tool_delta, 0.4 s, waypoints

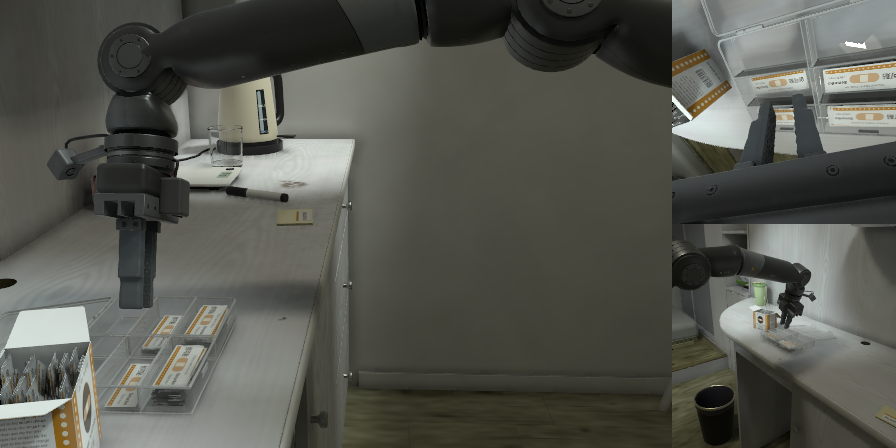R -194 255 648, -3 94 -34, 6 34 94, 20. Camera 332, 0 28 96, 100 1 0

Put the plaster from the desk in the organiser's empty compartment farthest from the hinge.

R499493436500500500540
